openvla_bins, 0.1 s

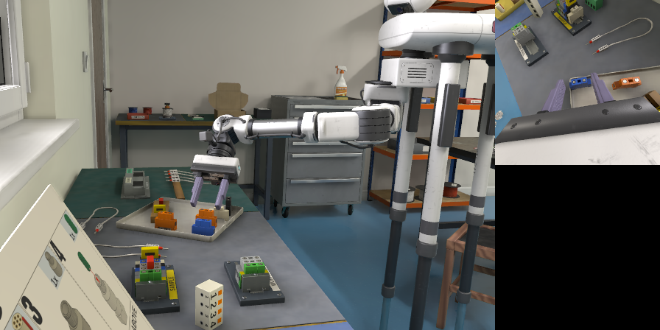R -96 87 1064, -20 80 -57, -97 -9 22, 49. Base. Camera 396, 3 -98 -21

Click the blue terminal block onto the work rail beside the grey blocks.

128 128 128 128 128 128 115 128 128 128
